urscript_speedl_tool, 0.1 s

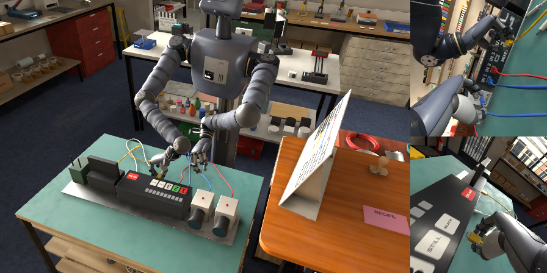R -175 921 908, -3 100 -7, -93 0 37, 15, tips 14 31 124, 23 61 125, 5 61 125, -10 43 56, -22 42 51. L 17 881 917, 24 80 -55, 61 32 73, 28, tips 15 -25 124, 24 -68 125, 6 -69 125, -10 -40 66, -21 -39 60. Base. Camera 979, 2 60 80, 100 -4 0

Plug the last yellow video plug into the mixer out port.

speedl(in_tool([0.031, -0.003, 0.003, -0.16, -0.02, -0.18]), a=5) # right
rq_move(253) # right
set_thumb([0.000, 0.000, 0.000]) # right
set_index([0.000, 0.000, 0.000]) # right
set_middle([0.000, 0.000, 0.000]) # right
set_ring([0.000, 0.000, 0.000]) # right
set_little([0.000, 0.000, 0.000]) # right
speedl(in_tool([0.000, 0.000, 0.000, 0.00, 0.00, 0.00]), a=5) # left
rq_move(178) # left
set_thumb([0.000, 0.000, 0.000]) # left
set_index([0.000, 0.000, 0.000]) # left
set_middle([0.000, 0.000, 0.000]) # left
set_ring([0.000, 0.000, 0.000]) # left
set_little([0.000, 0.000, 0.000]) # left
set_base([0.000, 0.000, 0.00])
